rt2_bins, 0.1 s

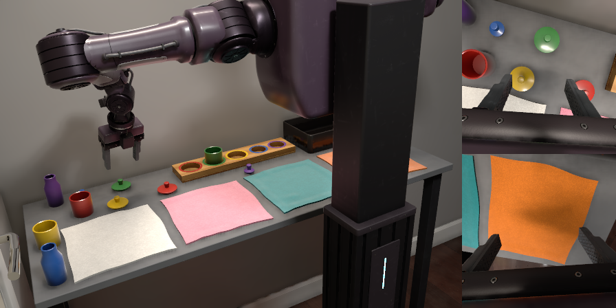R 260 -341 154, 1 5 -100, 22 -97 -5, 110. L 432 401 130, 34 5 -94, 15 -99 0, 74. Base. Camera -757 625 646, 83 -39 -41, -45 -89 -7

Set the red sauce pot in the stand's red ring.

0 128 128 128 128 128 128 0 125 144 127 127 128 132 83 128 128 128
